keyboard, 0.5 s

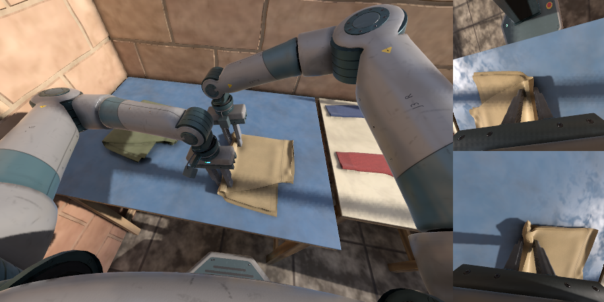R 36 545 454, 25 97 -6, 94 -26 -20, 27. L -5 544 280, 26 97 -5, -94 26 21, 27. Base. Head 6 53. Camera 563, 0 80 60, 100 0 0

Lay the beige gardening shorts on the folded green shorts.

R> d4 r1 s1 k1 l4 x8 L> d4 r1 s1 k1 l4 x9
